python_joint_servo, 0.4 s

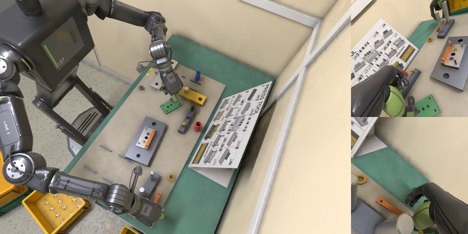R joints 64 42 -66 60 64 -50 14, 659 -328 59, -1 3 -100, 100 8 0, 24, tips 15 28 125, 24 66 125, 6 66 125, -10 40 66, -21 39 60. L joints 53 38 -52 112 47 -80 32, 497 110 140, 0 0 -100, -89 45 0, 14, tips 17 -26 107, 17 -68 108, 7 -43 74, -10 -40 66, -21 -39 60. Torso joints 476. Base. Camera 719 -380 972, -16 44 -88, 89 46 7
right.servo_j([1.123, 0.726, -1.152, 1.055, 1.112, -0.865, 0.246])
right.gripper.move(0.024)
right.move_thumb(0.015, 0.028, 0.125)
right.move_index(0.024, 0.066, 0.125)
right.move_middle(0.006, 0.066, 0.125)
right.move_ring(-0.010, 0.040, 0.066)
right.move_little(-0.021, 0.039, 0.060)
left.servo_j([0.923, 0.661, -0.908, 1.961, 0.822, -1.390, 0.553])
left.gripper.move(0.014)
left.move_thumb(0.017, -0.026, 0.107)
left.move_index(0.017, -0.068, 0.108)
left.move_middle(0.007, -0.043, 0.074)
left.move_ring(-0.010, -0.040, 0.066)
left.move_little(-0.021, -0.039, 0.060)
torso.move(0.476)
base.move(0.000, 0.000, 0.000)

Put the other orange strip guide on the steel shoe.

right.servo_j([1.100, 0.714, -1.151, 1.034, 1.106, -0.836, 0.240])
right.move_thumb(0.015, 0.027, 0.125)
left.move_middle(0.007, -0.044, 0.073)
